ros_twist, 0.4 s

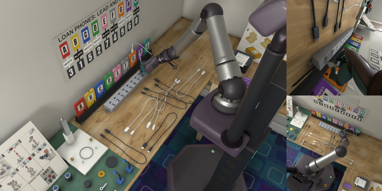R 641 -33 68, 89 3 -46, -17 95 -27, 4, tips 19 33 106, 19 60 107, 7 45 65, -10 43 57, -22 41 52. Base. Camera -175 810 1168, 45 -47 -76, -72 -69 0

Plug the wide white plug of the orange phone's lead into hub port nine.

twist: {linear: {x: 0.001, y: -0.004, z: -0.004}, angular: {x: -0.17, y: -0.05, z: 0.00}}
gripper: {position: 0.000}
thumb: {thumb_x: 0.000, thumb_y: 0.000, thumb_z: 0.000}
index: {index_x: 0.000, index_y: 0.000, index_z: 0.000}
middle: {middle_x: 0.000, middle_y: 0.000, middle_z: 0.000}
ring: {ring_x: 0.000, ring_y: 0.000, ring_z: 0.000}
little: {little_x: 0.000, little_y: 0.000, little_z: 0.000}
cmd_vel: {linear: {x: 0.000, y: 0.000}, angular: {z: 0.000}}
